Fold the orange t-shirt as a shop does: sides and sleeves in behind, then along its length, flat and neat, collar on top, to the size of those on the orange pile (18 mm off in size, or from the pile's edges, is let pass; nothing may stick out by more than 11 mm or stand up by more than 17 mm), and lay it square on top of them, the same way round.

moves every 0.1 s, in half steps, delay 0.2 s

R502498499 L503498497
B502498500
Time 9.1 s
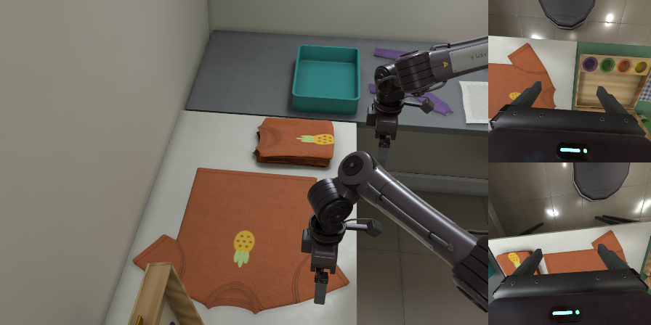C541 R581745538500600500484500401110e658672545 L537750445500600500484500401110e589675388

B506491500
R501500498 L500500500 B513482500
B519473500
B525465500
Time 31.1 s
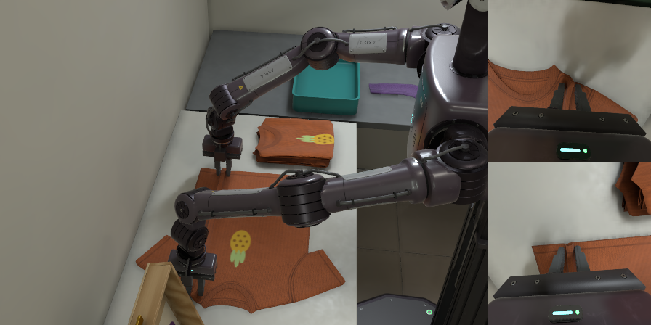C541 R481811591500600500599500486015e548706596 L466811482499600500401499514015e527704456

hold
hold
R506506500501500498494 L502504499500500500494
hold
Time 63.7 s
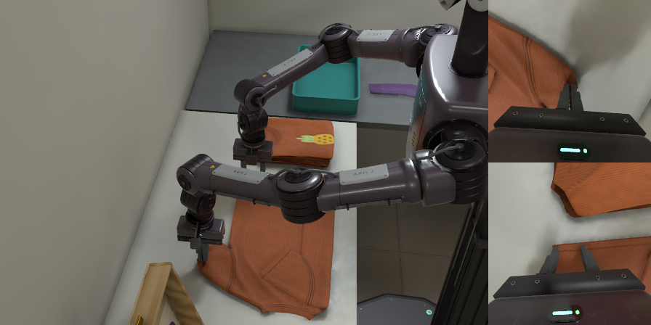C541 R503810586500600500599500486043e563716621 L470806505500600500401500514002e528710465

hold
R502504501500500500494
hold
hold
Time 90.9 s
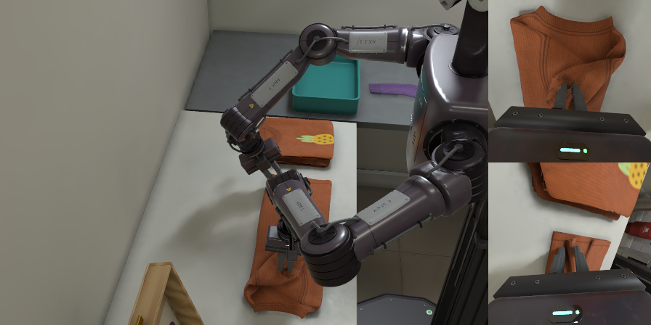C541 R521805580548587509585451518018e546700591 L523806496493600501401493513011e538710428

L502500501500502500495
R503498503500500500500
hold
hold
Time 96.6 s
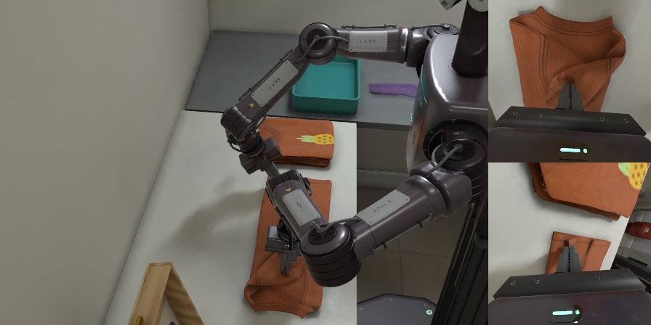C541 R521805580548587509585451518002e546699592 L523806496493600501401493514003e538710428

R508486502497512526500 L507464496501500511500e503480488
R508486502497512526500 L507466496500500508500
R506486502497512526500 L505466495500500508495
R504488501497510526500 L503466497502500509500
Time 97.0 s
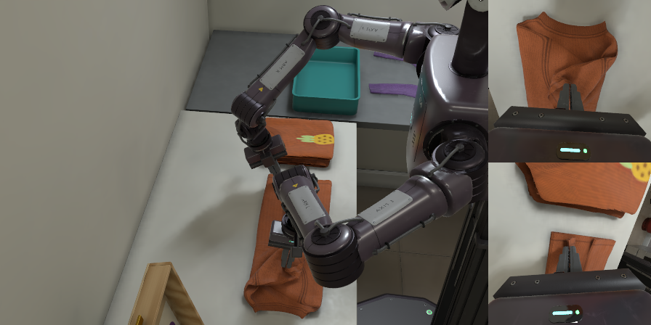C541 R522803580535594505593465512002e550695605 L523800496487599502402487514003e539707425

R504488501498510524500 L503468497502500509500
R506488502498512524500 L506470493502500509500
R508494500499510527500 L512484495501500511500
R513500499501508527500e528496533 L516500494501500511500
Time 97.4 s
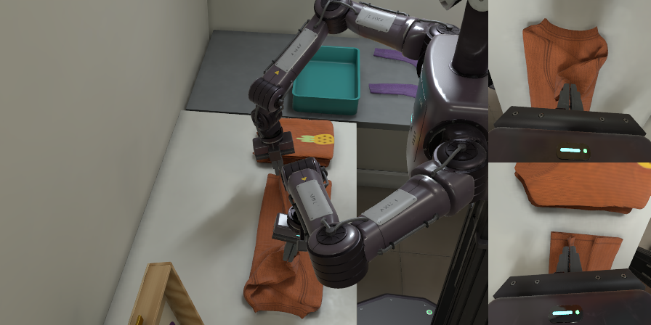C541 R523801581519598501598481506002e558691619 L524794495482598503403482514002e540704423

R513504499501508525500e527496530 L519508493501500511500
R510504501501508525500 L519508493503500513500
R510504501501508527500 L518508495503500513500
R513504499501508527500 L520508495503500511500
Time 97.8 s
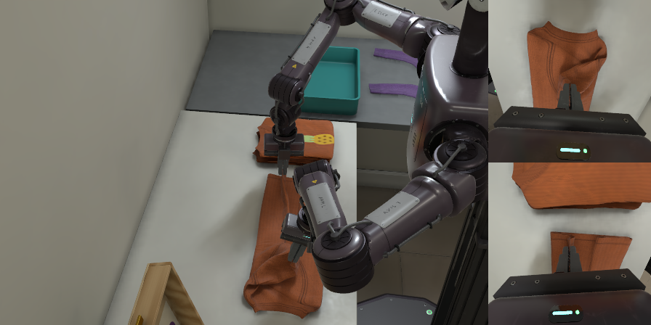C541 R524800580499600501600501499002e565690627 L527793493474597504404474514002e542705420

R515504500501508525500 L521508493501500511500
R513504499501508525500 L518510495501500511500
R511506499503506526500e525530521 L516514496503500511500
R508510500504504524500e524534519 L514516495503500511500
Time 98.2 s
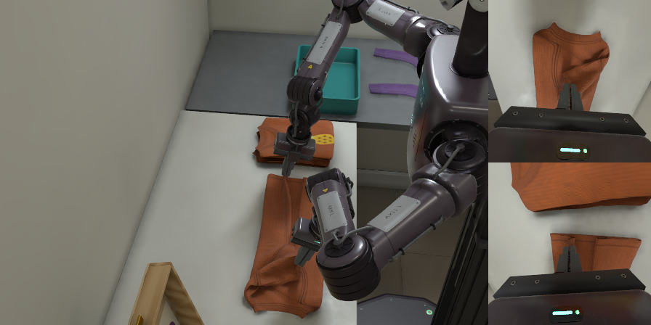C541 R527801580477597502597523492002e571692633 L531795492465593506407464513002e544707418

R506510500504504524500e522532518 L513516497501500511500
R508510500504504524500e524532517 L513518497501500511500
R508510500503504526500e525530513 L513518497503500511500
R506510500503504526500e526530511 L511518497503500511500
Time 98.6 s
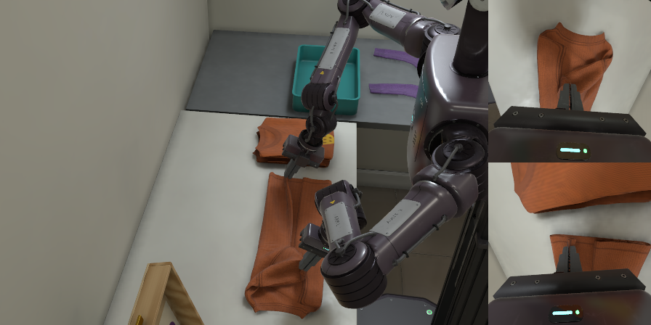C541 R528804580460591506591540489002e577698637 L533799491457590507411457513002e546710416

R509508498504504524500e526530509 L513518497501500511500
R508508500502504521500e523524506 L511516497502500509500
R506504502502504515500e512514503 L505508497500500506500
hold
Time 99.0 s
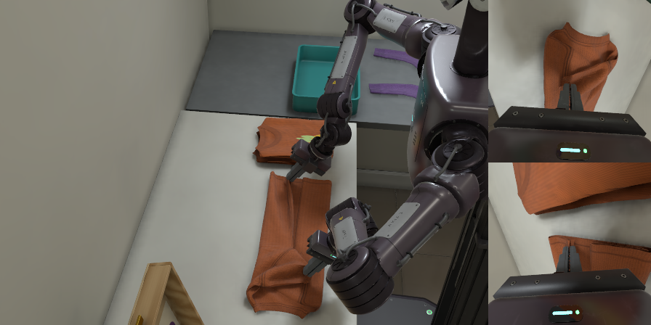C541 R530806580445583510582556488002e583705640 L536803491451587508414450512002e549711414

hold
hold
hold
hold
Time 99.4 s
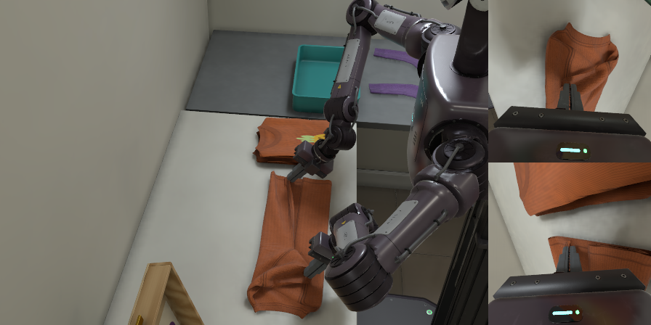C541 R530806581441580511579560487002e584706641 L536804490449586508415448512002e548709414

R501498498
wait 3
R494492498498498493500 L490486508501500496500
R490484499497498487500 L476472512500500492500
R489480503498500485500 L471468509497500489500
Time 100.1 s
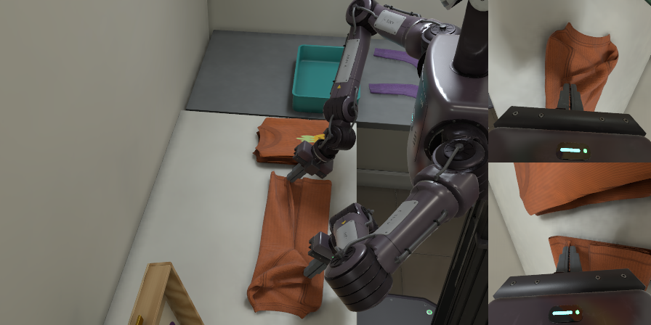C541 R530806580441580511579560487002e584706641 L536804491449586508415448512002e548709414

R488478505498500485500 L470468511496500491500
R486480505498498485500 L470466512498500491500
R489480503498498485500 L470466512498500491500
R489478501496500484500 L472466513497500489500
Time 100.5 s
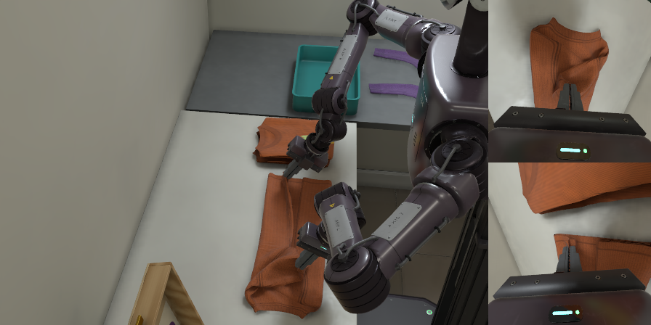C541 R527802581450586509585551487002e584706641 L530798493455589508412455512002e547712416

R489480501496500482500 L472468513497500489500
R484482504498500483500 L465468515497500487500e475468522
R480484505498500483500 L458470516498500485500e472448528
R476486504496500482500 L456470517496500482500e470444533
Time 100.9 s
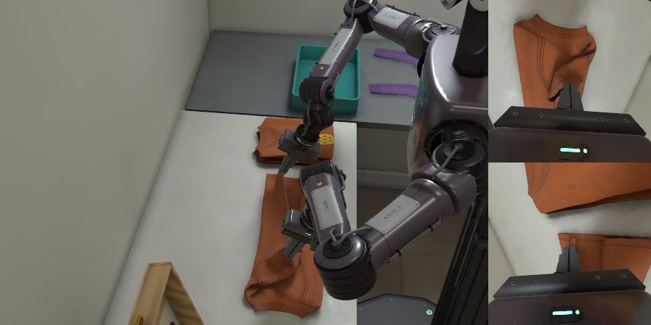C541 R524798581461592506591540486002e581703640 L523790496463593506408462513002e542708420

R478486504497500481500 L456472517496500482500e472444534
R479484502497500481500 L456472517496500482500
R479486502496500482500 L456472517498500483500e481454538
R481492503498500485500 L459480512498500483500e484462537
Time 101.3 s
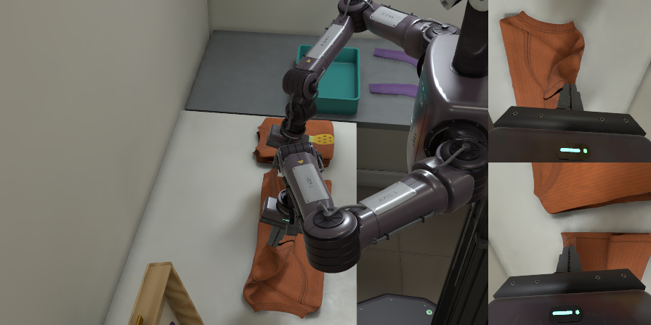C541 R520796582472596504595528486002e576701637 L514785499473596504405473514002e536697427

R482494504498500485500 L462490510498500485500e484478537
R482498504498500485500e472498474 L466496509498500485500e485478541
R483500502498500485500 L466498509498500485500e485472548
R485500502498500485500 L465498507498500485500e486478550
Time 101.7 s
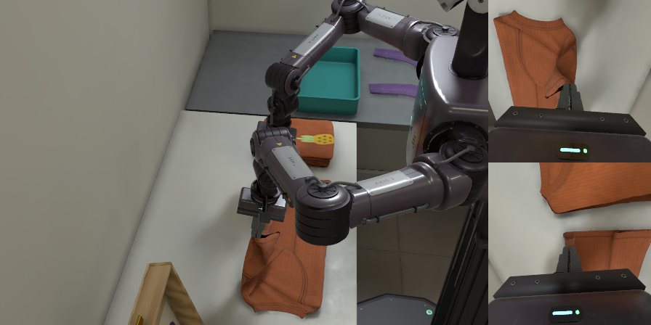C541 R514793583486599502598514485002e571699633 L503780503488599502402488514002e533689435

R482494504497500487500 L465494507497500487500
R491498502 L481496503
R500498500499500498500
R505498497
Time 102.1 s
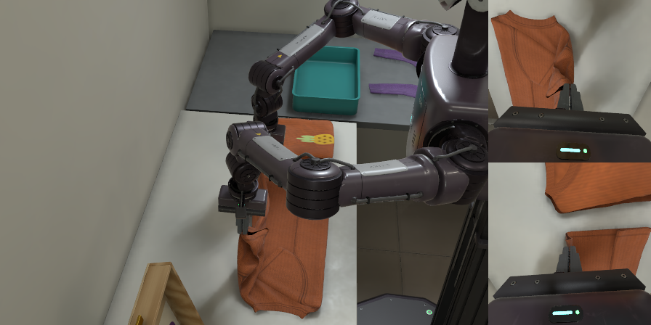C541 R510793584498600500599502485002e566700628 L495780505499600500401499514002e530684444

hold
hold
L500500500
R500500500
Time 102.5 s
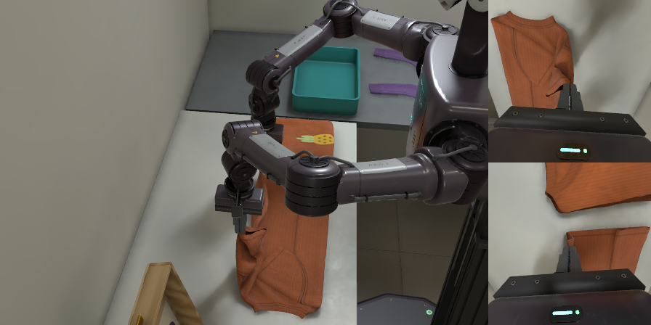C541 R510793584499600500599501485002e565700627 L495780505499600500401500514002e530684445

hold
hold
hold
hold
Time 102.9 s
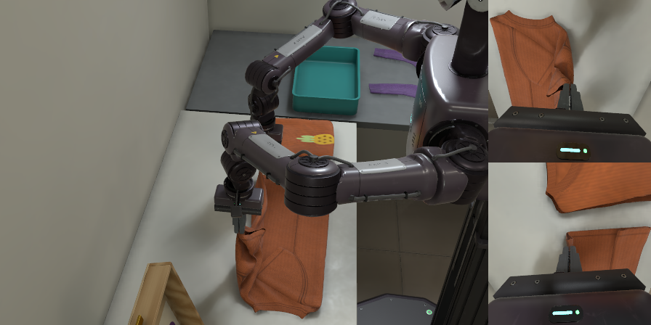C541 R509794584499600500599501485002e565700627 L494780505500600500401500514002e530685445

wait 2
R511498499502500507500 L519498499501500502500
R519498497503500513500 L536496497502500507500
R524496496502500515500 L544494498502500509500
R522494494502500515500 L544496498502500509500
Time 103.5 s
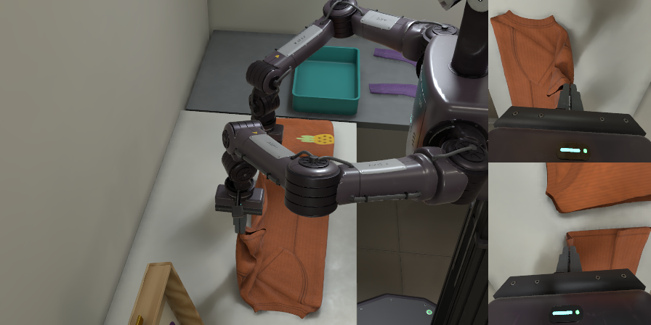C541 R509794584498600500599502485002e566700628 L495780505499600500401499514002e530685444

R522496496503500513500 L542498499500500508500
R519498497503500513500 L540500498500500508500
R519502497502500515500 L542506497502500509500
R520506495502500515500 L545512494503500511500
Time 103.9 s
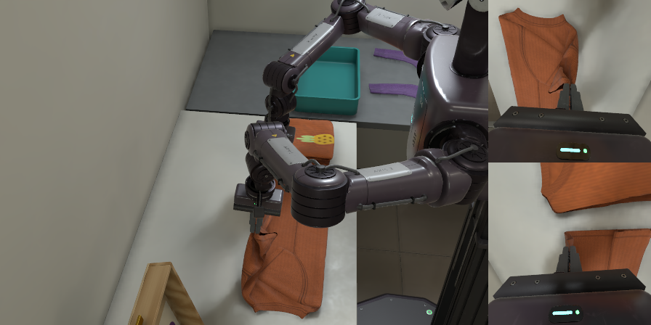C541 R515793583485599502598515485002e572700633 L505779505492600501401492514002e532685438

R520506495504500516500 L547514494503500513500
R520506495504500516500 L547516494503500511500e502506494
R520508495502500515500 L547518494501500511500
R519510497502500515500 L545518494501500511500
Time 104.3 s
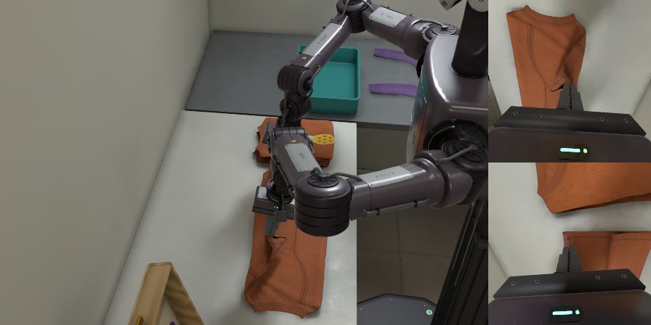C541 R518794582474597504595526486002e576701637 L514781504483599503402483514002e533686434

R519512497502500515500 L541522495501500511500
R516512496502500515500 L535524495501500511500
R514512495502500515500 L531526492502500509500
R513512497504500516500 L531526492502500509500
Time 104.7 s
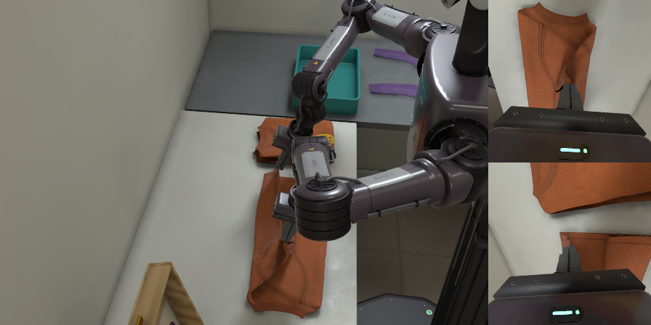C541 R522796582463593506592537486002e581703639 L524786503475597504404475513002e533688434

R516514496504498518500 L531526492501500511500
R516512496502500515500 L529526491501500511500
R511512499501500513500 L521524491504500509500e502516501
R507512498501500511500 L512522487502500509500
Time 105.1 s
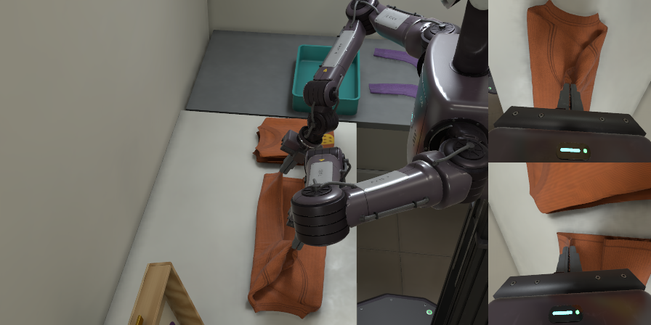C541 R525799581454589508588546487002e585706641 L529791502469595505406469513002e532693435

R505510497501500511500 L507520483502500509500
R505510497502500509500 L509520484502500509500
R507512498502500509500 L510522486502502509500
R507510498501500511500 L508520486502502509500
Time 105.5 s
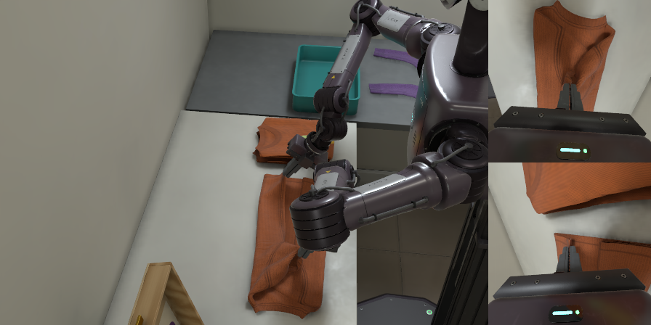C541 R527802581446583509582555487002e588707642 L533797499462592506409462512002e533697435

R507510498501500511500 L508520486501500511500
R504510499502500509500 L509518488502500509500e509520484
L506510491501500504500e508514486
R502500499501500502500 L501502496501500502500
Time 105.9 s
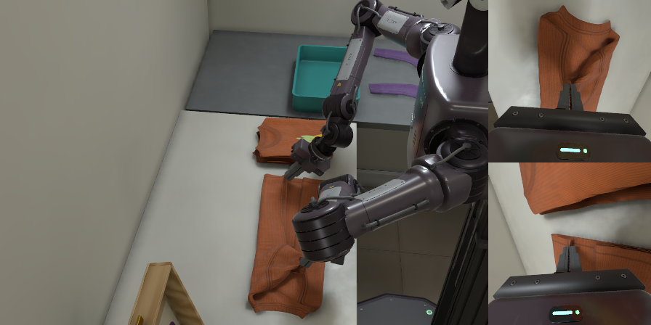C541 R528805581440579510579561488002e588708642 L535802496456589507412455513002e534700432

hold
hold
L502498499
hold
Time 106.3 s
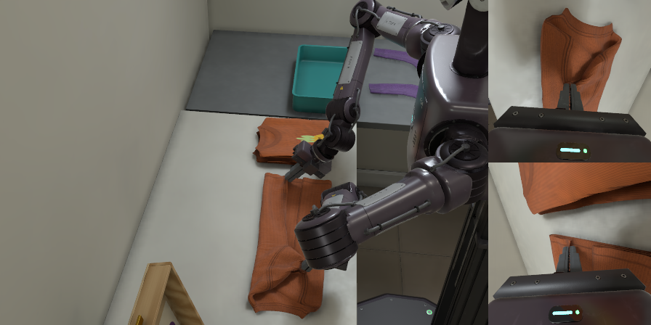C541 R528806581438578511577563489002e587709642 L535804495454588508413453512002e535702430

hold
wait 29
R497490497497498495500 L486484505499500496500
R492482498497498489500 L473468509498500491500
R493478502498500485500 L466460509497498489500
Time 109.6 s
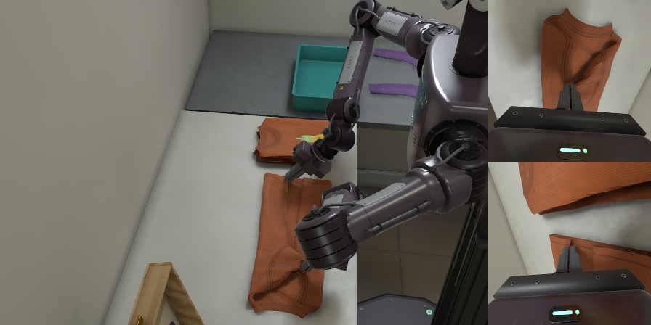C541 R528806581439578510578562489002e587709642 L535803495454589508412454513002e535702430

R493478504498502485500 L466460509497498487500
R493478502498500485500e489500493 L466462509497500487500
R491480502498500483500e483500493 L466462509499500489500
R489482503499500481500 L464466509499500489500
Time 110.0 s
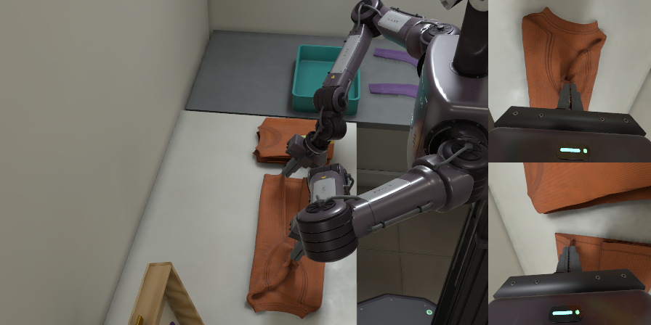C541 R526802581446584508583554487002e588708643 L528796497461592506409461512002e535696429

R482482504499500481500 L460472510497500487500
R479482502497500481500 L459476512498500485500
R478484504496500478500 L460476510498500485500
R481484503496500478500 L460474510498500485500e493482517
